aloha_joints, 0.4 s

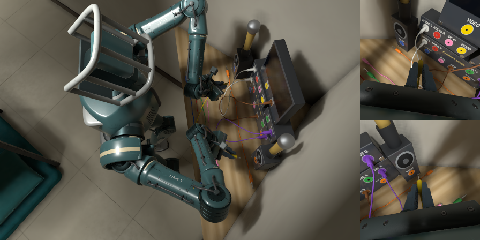R joints 106 35 -129 135 40 -92 -47, 430 -204 955, 68 -33 -65, -43 -90 2, 10. L joints 115 10 -123 123 63 -92 -39, 438 102 997, 67 37 -64, 47 -88 -1, 11. Torso joints 407. Base. Camera 247 -410 1981, -1 35 -94, 99 -10 -5
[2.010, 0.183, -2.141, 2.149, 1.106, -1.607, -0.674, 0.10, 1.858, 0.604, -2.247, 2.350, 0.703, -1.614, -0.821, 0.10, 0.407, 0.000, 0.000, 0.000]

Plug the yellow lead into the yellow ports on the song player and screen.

[1.999, 0.134, -2.145, 2.048, 0.977, -1.427, -0.866, 0.00, 1.946, 0.720, -2.210, 2.432, 0.627, -1.426, -1.103, 0.00, 0.406, 0.000, 0.000, 0.000]
